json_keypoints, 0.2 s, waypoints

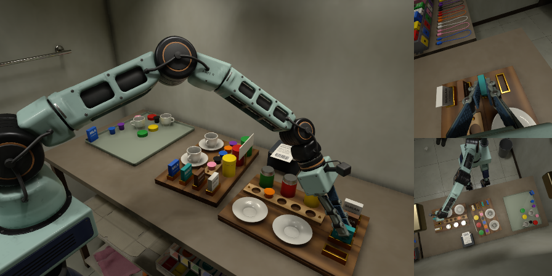R 523 -536 863, -2 -57 -82, -100 2 0, 15. Base. Camera -110 -559 1424, 71 52 -49, 58 -81 -1
{"arm": {"points": [525.4, -467.6, 960.9, 541.1, -536.7, 862.5, 505.7, -536.0, 862.7]}, "base": [0.0, 0.0, 0.000]}

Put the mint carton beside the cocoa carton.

{"arm": {"points": [525.3, -467.6, 961.1, 544.7, -536.8, 862.7, 502.1, -535.9, 862.9]}, "base": [0.0, -0.1, 0.000]}
